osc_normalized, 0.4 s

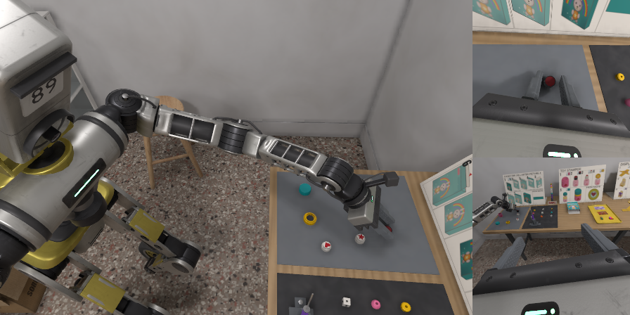R 260 -324 286, 89 34 -29, 39 -91 13, 110. L 742 227 25, 73 0 -69, 1 -100 0, 33. Base. Camera 568 -222 691, -29 60 -74, 93 37 -6

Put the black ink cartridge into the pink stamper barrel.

[0.000, 0.000, 0.000, 0.000, 0.000, 0.000, -1.00, 0.000, 0.000, 0.000, 0.000, 0.000, 0.000, 0.71, 0.000, 0.000, 0.000]
